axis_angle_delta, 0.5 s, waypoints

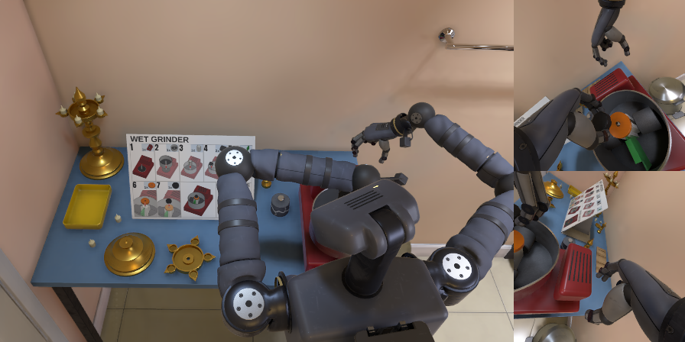R 569 -250 232, -1 1 -100, 56 83 0, 66, tips 15 6 124, 24 87 126, 7 88 125, -10 40 66, -21 39 59. L 405 -119 257, 0 1 -100, -100 10 0, 33, tips 15 -23 124, 23 -70 125, 6 -72 125, -10 -43 56, -22 -42 51. Base. Camera -335 303 1254, 65 -14 -75, -18 -98 3

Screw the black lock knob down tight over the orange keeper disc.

right position: 0.0 0.0 0.0; gripper: 6.7; thumb: 0.0 0.0 0.0; index: 0.0 0.0 0.0; middle: 0.0 0.0 0.0; ring: 0.0 0.0 0.0; little: 0.0 0.0 0.0
left position: -0.5 -1.5 -0.6; rotation: -0.50 -0.14 -0.85 1.1; gripper: 1.8; thumb: 0.2 -2.2 -0.6; index: -0.1 1.1 -0.2; middle: 0.0 1.1 -0.3; ring: 0.0 0.0 0.0; little: 0.0 0.0 0.0
base: 0.0 0.0 0.0
